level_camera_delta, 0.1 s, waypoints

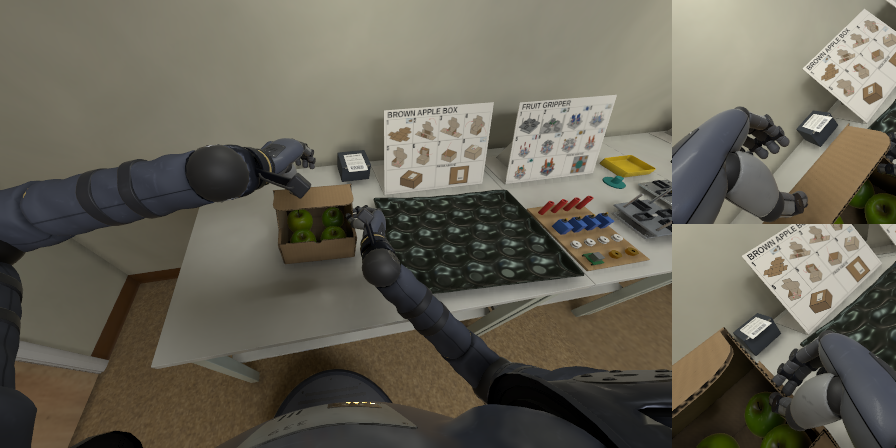R 44 460 418, -59 45 67, 74 -1 67, 5, tips 16 37 123, 21 58 125, 4 56 126, -13 52 122, -28 54 109. L -72 315 398, 18 91 38, -30 42 -85, 54, tips 15 -12 125, 21 -82 125, 4 -82 125, -13 -82 121, -27 -84 109. Camera 610, 0 77 64, 100 0 0

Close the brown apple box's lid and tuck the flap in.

R498499499500499500495t500513496i499490496m501492497r500501500l500500500 L510501499501497504501t500501500i500501501m500500500r500500500l500500500
